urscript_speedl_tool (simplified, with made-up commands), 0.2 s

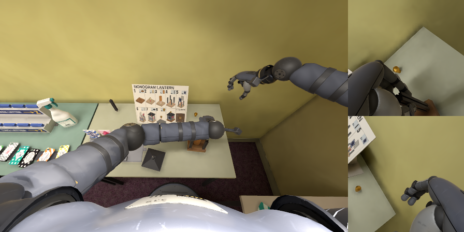R 299 465 445, 0 100 0, -47 0 88, 55, tips 15 12 124, 24 82 126, 7 82 125, -10 40 66, -21 39 59. L 182 649 339, -1 100 0, -11 0 -99, 3, tips 15 -33 124, 16 -56 125, 7 -45 63, -10 -43 56, -22 -42 51. Base. Camera 757, 0 83 55, 100 0 0

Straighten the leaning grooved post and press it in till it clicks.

right: speedl(in_tool([0.000, 0.000, 0.000, 0.00, 0.00, 0.00]), a=5)
right: rq_move(109)
right: set_thumb([0.000, 0.000, 0.000])
right: set_index([0.000, 0.000, 0.000])
right: set_middle([0.000, 0.000, 0.000])
right: set_ring([0.000, 0.000, 0.000])
right: set_little([0.000, 0.000, 0.000])
left: speedl(in_tool([0.000, 0.000, 0.000, 0.00, 0.00, 0.00]), a=5)
left: rq_move(255)
left: set_thumb([0.000, 0.000, 0.000])
left: set_index([0.000, 0.000, 0.000])
left: set_middle([0.000, 0.000, 0.000])
left: set_ring([0.000, 0.000, 0.000])
left: set_little([0.000, 0.000, 0.000])
set_base([0.000, 0.000, 0.00])
